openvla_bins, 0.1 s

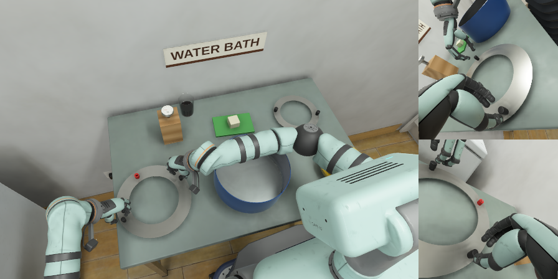R -97 111 882, -1 52 86, -89 -39 23, 23, tips 13 22 105, 18 57 106, 3 57 105. L -265 229 808, -7 57 82, -70 56 -45, 23, tips 13 -22 105, 18 -57 106, 4 -57 105. Base. Camera 870, 1 -52 -85

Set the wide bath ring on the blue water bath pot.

128 130 131 128 128 128 70 128 128 128 128 128 128 128 128 128 128 129 131 128 128 128 70 128 128 128 128 128 128 128 128 128 128 128 128
